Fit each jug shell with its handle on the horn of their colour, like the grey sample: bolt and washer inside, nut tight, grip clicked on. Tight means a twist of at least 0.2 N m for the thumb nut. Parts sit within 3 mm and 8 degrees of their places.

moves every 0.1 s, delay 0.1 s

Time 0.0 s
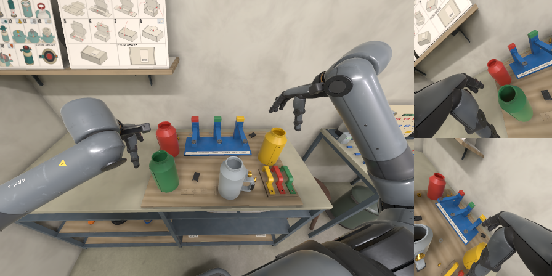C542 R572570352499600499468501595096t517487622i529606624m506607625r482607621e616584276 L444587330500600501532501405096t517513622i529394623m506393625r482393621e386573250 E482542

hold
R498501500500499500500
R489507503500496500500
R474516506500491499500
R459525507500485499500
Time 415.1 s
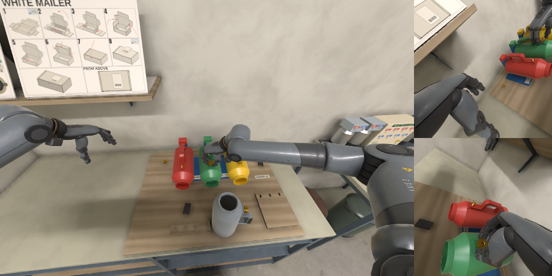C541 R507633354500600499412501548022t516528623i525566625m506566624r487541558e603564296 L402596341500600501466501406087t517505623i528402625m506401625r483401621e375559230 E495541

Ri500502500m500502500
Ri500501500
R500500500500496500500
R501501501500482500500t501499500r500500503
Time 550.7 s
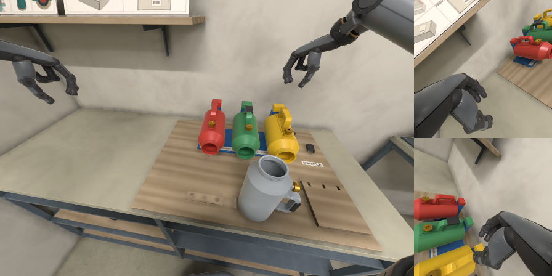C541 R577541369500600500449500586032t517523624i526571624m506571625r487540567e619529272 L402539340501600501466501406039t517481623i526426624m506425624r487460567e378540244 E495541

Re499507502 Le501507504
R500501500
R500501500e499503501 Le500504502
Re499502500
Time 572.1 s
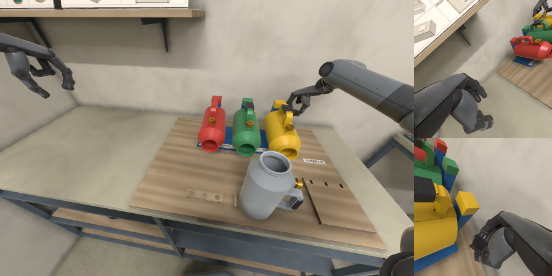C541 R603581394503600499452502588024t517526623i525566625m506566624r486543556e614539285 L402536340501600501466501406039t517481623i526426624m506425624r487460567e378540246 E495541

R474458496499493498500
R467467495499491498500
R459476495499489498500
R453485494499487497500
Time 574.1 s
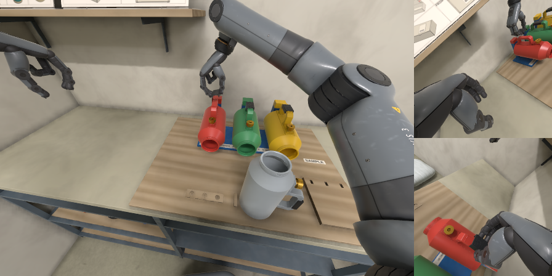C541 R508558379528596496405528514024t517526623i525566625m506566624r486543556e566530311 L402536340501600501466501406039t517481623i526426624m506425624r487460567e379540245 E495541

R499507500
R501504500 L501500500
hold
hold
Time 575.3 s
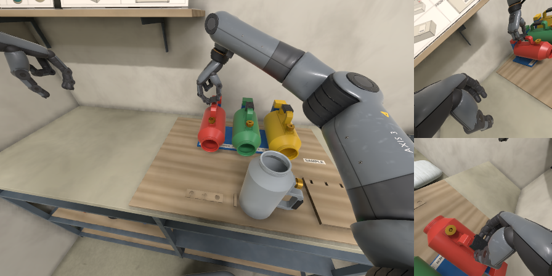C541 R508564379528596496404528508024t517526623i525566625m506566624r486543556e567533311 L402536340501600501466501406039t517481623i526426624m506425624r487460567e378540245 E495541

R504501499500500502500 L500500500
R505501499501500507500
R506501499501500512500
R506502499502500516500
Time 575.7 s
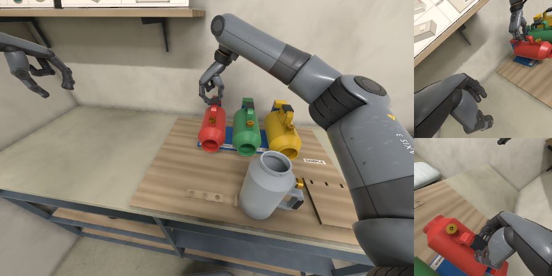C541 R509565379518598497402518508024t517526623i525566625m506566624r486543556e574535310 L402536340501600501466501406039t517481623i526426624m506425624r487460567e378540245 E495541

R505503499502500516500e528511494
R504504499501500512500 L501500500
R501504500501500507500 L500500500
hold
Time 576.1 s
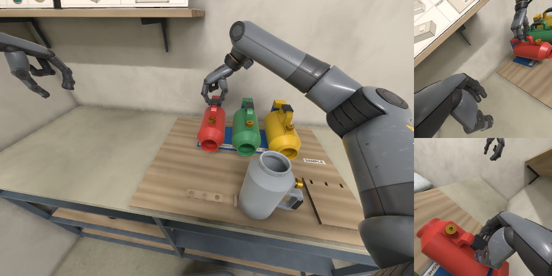C541 R510567379500600500400500509024t517526623i525566625m506566624r486543556e583539308 L402536341501600501466501406039t517481623i526426624m506425624r487460567e378540246 E495541

R500501500 L499500500
hold
hold
R500502500500501500500t501520495i499490497m500490496
R500504501500502500500t503536486i499482494m500482492r500500501
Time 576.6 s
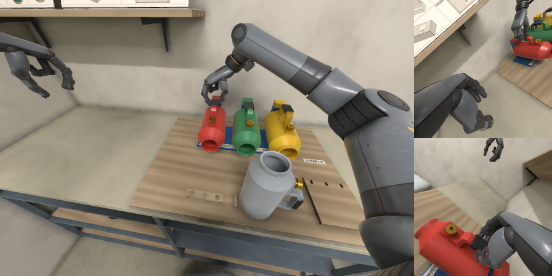C541 R510567379500600500400500509024t517526623i525566625m506566624r486543556e583540308 L402536341501600501466501406039t517481623i526426624m506425624r487460567e378540246 E495541

R500508501t507549473i498473489m500475487
R500513501t507550472m500474486
R500517501499501499500i498473488m500473486
R500520501t509550471i498472488m500474487r500500499
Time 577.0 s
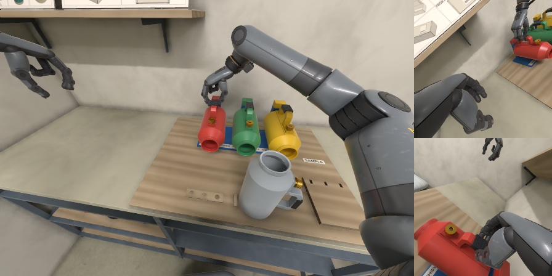C541 R510567379499600501401499511022t515527623i525565624m506566624r486543557e584540309 L402536341501600501466502406039t517481623i526426624m506425624r487460567e378540246 E495541

R500522502
R500522502
hold
hold
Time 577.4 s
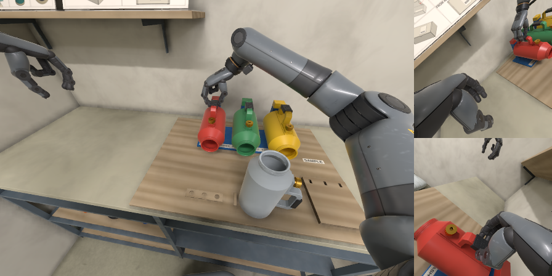C541 R509568379499600502401499512022t515527623i525565624m506566624r486543556e584541309 L402536341501600501466502406039t517481623i526426624m506425624r487460567e378540247 E495541

R501516503
R501510503
R500503502
R500498502
R501496502
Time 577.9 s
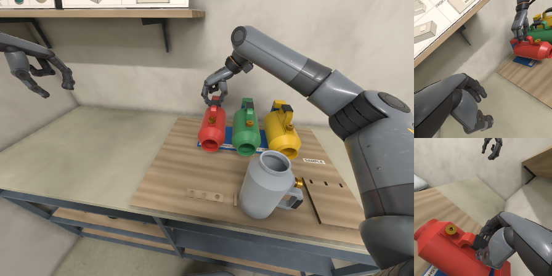C541 R509567379500600500401500511022t515527623i525565624m506566624r486543556e583540309 L402536341501600501466501406039t517481623i526426624m506425624r487460567e378540246 E495541

R501495501
R501495501 L501500500
hold
hold
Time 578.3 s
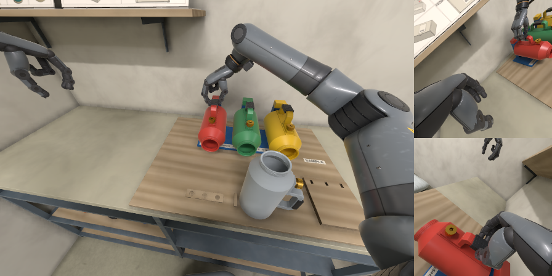C541 R510567378501600499401501511022t515527623i525565624m506566624r486543556e583540308 L402536341501600501466501406039t517481623i526426624m506425624r487460567e378540246 E495541

hold
R501497501
hold
R501498501500500501500
R501499500
R501500500500501501500
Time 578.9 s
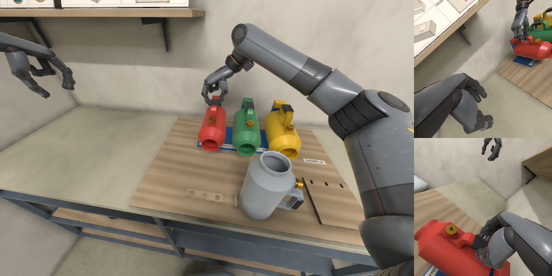C541 R510567378500600499401500511022t515527623i525565624m506566624r486543556e584540308 L402536341501600501466501406039t517481623i526426624m506425624r487460567e378540246 E495541

R501500500t506540482i498479492m500479491
R500500500t502515496i499493498m500492497
Rt500499500i500501500m500501500
Rt500499500i500501500
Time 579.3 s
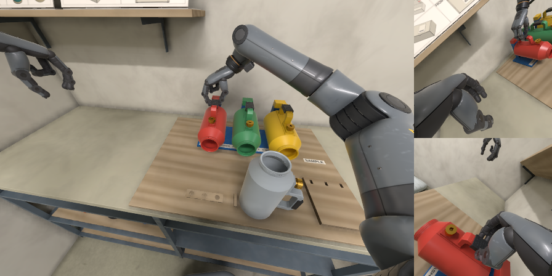C541 R510567378499600499401499512025t516525623i525566624m506566624r486543556e584540308 L402536341501600501466501406039t517481623i526426624m506425624r487460567e378540246 E495541

Rt500499500i500502500m500502500
Rt500499500i500502500m500502500
Rt500495499i501506500m500505500r500499502
Rt501493500i501507500m500508500r500499505
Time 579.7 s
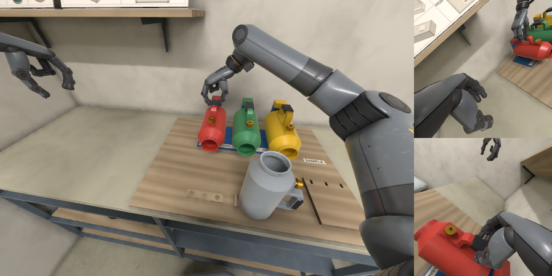C541 R510567378499600499401499512031t515523623i526570625m506570624r486542557e584540308 L402536341501600501466501406039t517481623i526426624m506425624r487460567e378540245 E495541

Rt501495500i500505500m500505500r500498506
Rt501499500m500502500r500498506
R500499500r500499505
R500497500t500501500r500500504
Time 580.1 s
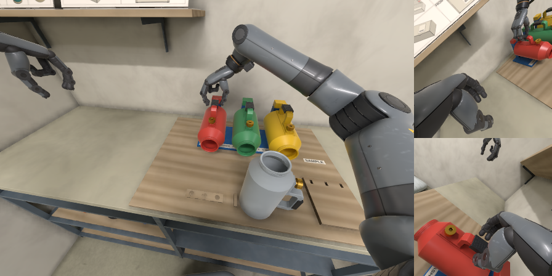C541 R510567378499600499401499512040t516518623i526574625m506575624r487540564e584540308 L402536341501600501466501406039t517481623i526426624m506425624r487460567e378540245 E495541

R500493499
R500488499e498493500
R501485500e497489499
R500487500e496492500
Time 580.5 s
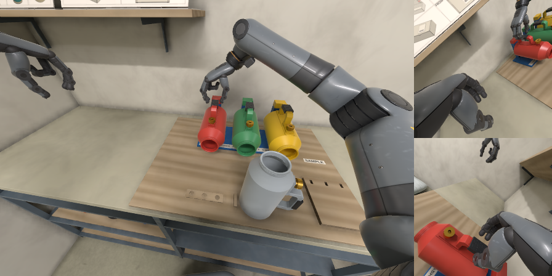C541 R510562378499600499401499512039t516519623i526574625m506575624r487540566e583537308 L402536341501600501466501406039t517481623i526426624m506425624r487460567e378540245 E495541

R500491500
R500495500 L500499500
hold
hold
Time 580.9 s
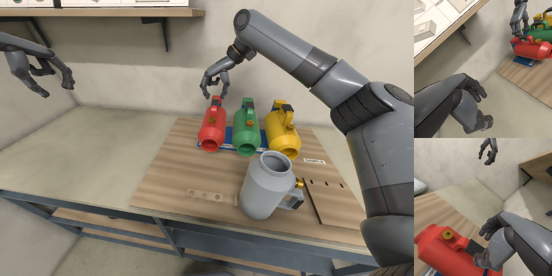C541 R510560378499600499401499512039t516519623i526574625m506575624r487540566e582536308 L402536340501600501466501406039t517481623i526426624m506425624r487460567e378540246 E495541

hold
R504497499500501500500
R510493498500504500500
R520489497500508500500
R529486495500511500500
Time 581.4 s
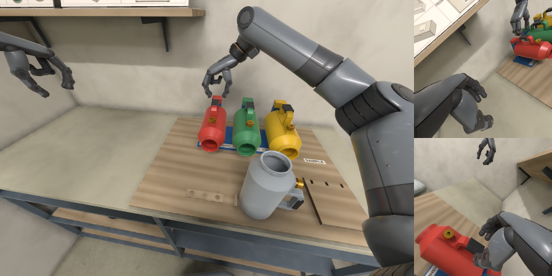C541 R514557378499600499402499518039t516519623i526574625m506575624r487540566e587535306 L402536340501600501466501406039t517481623i526426624m506425624r487460567e378540246 E495541

R538485494500514500500
R543486493500517500500e534492477
R544488493500518500500e533491475
R544490492500517500500
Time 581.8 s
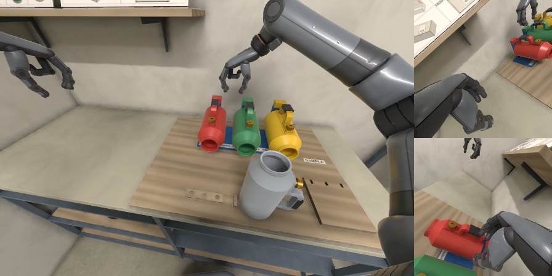C541 R532551375499600500409499541039t516519623i526574625m506575624r487540566e600533297 L402536340501600501466501406039t517481623i526426624m506425624r487460567e378540246 E495541

R544493492499517499500
R544494493499517499500
R544495494500518500500
R545497493500518500500
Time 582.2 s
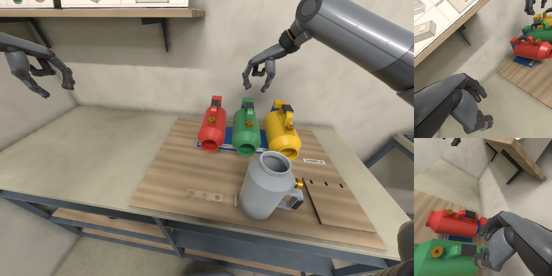C541 R551549372499600499423500563039t516519623i526574625m506575624r487540566e612531285 L402536340501600501466501406039t517481623i526426624m506425624r487460567e378540245 E495541

R545498493500517499500
R543500493500517499500
R539503494500515500500
R533506495500513500500
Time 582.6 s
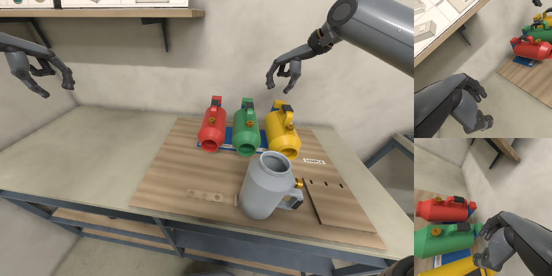C541 R569549370500600500441500580039t516519623i526574625m506575624r487540566e619531274 L402536340501600501466501406039t517481623i526426624m506425624r487460567e378540246 E495541

R523506496500509500500
R514506497500506499500
R507503499
hold
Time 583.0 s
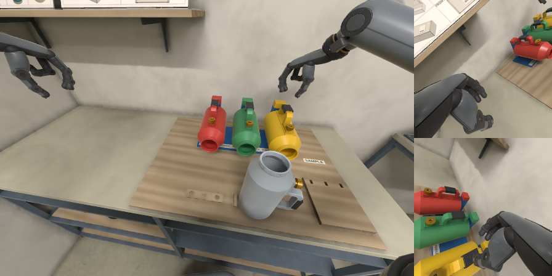C541 R577551369500600500449500586039t516519623i526574625m506575624r487540566e621530269 L402536340501600501466501406039t517481623i526426624m506425624r487460567e378540246 E495541

hold
hold
R502497495t500494500i501506500m500506500 Lt500506500i501494500m500494500
R506494488t500488500i501512500m500512500 Lt500512500i501488500m500488500
R512490478t500484500i502516500m500516500 Lt500517500i502484500m500484500
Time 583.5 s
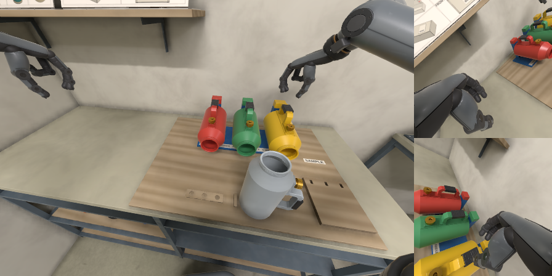C541 R577550367500600500449500586045t516516623i526577625m506578625r487540566e622530266 L402536340501600501466501406045t516484623i526423624m506422624r487460567e378540245 E495541

R518486468t500483500i502516500m500517500 Lt500517500i502484500m500483500
R522482461i501511500m500511500 Li501489500m500489500
R524481457
R524481456 L500499500
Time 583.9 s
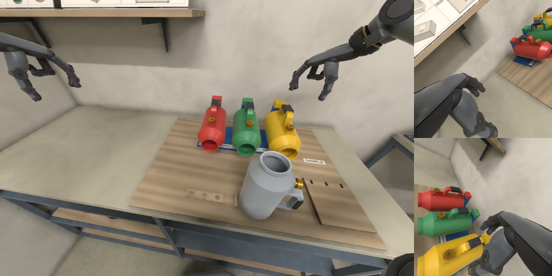C541 R585544353500600501449500586081t516498623i528596625m506596625r487540566e625526250 L402536340501600501466501406081t516502623i528404625m506404624r487460567e378540246 E495541

R523480457
R521481461e499499466
R519484465
R514489475 L500500500
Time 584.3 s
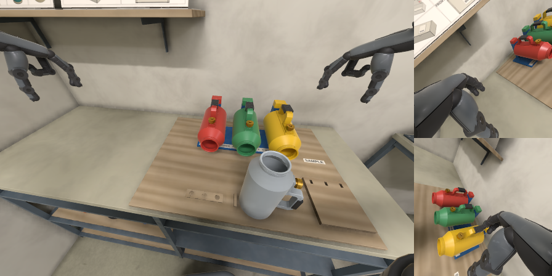C541 R595536336500600501449499586083t516497623i528596625m506596625r487540566e624524234 L402536341501600501466501406083t516503623i528404625m506404624r487460567e378540246 E495541

R509493485
R504496493
hold
hold
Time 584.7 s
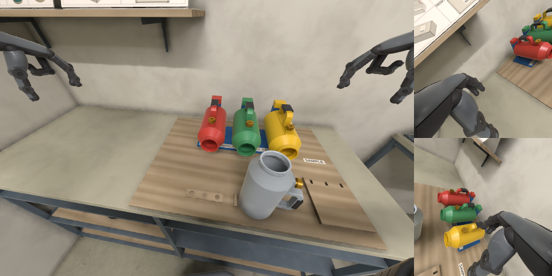C541 R599533330500600501449500586083t516497623i528596625m506596625r487540566e624524231 L402536341501600501466501406083t516503623i528404625m506404624r487460567e378540246 E495541

hold
hold
hold
hold
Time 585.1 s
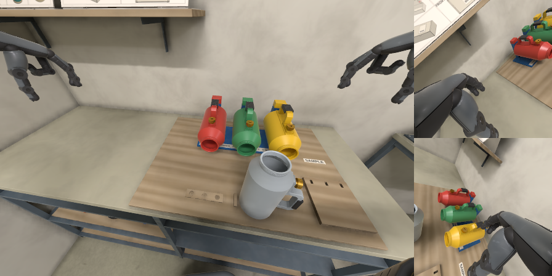C541 R599533330500600500449500586083t516497623i528596625m506596625r487540566e624524231 L402536341501600501466501406083t516503623i528404625m506404624r487460567e378540246 E495541

hold
hold
hold
hold
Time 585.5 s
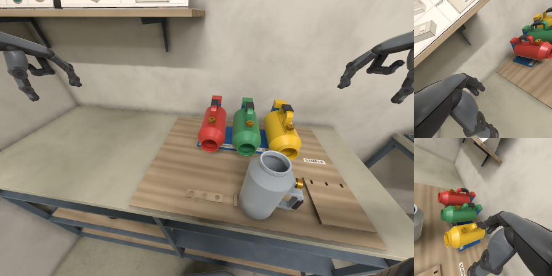C541 R599533330500600500449500586083t516497623i528596625m506596625r487540566e624524231 L402536341501600501466501406083t516503623i528404625m506404624r487460567e378540246 E495541

done
